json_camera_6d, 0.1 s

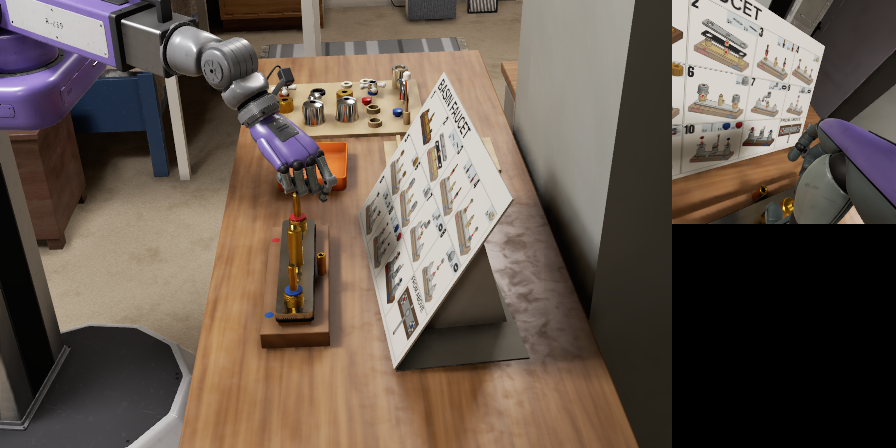R -41 -44 1339, 15 83 54, 68 31 -67, 29, tips 16 14 109, 16 80 108, 6 37 87, -8 32 78, -18 32 70. Camera 824, -4 -85 -53
{"arm": {"position": [-0.041, -0.044, 1.339], "rotation": [0.718, -0.466, 0.517, 0.679, 0.306, -0.668], "gripper": 0.029, "thumb": [0.016, 0.014, 0.109], "index": [0.016, 0.080, 0.108], "middle": [0.006, 0.037, 0.087], "ring": [-0.008, 0.032, 0.078], "little": [-0.018, 0.032, 0.070]}}

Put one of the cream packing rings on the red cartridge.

{"arm": {"position": [-0.027, -0.070, 1.391], "rotation": [0.747, -0.466, 0.474, 0.642, 0.320, -0.697], "gripper": 0.019, "thumb": [0.016, 0.020, 0.105], "index": [0.016, 0.075, 0.105], "middle": [0.006, 0.037, 0.087], "ring": [-0.008, 0.031, 0.077], "little": [-0.018, 0.033, 0.070]}}
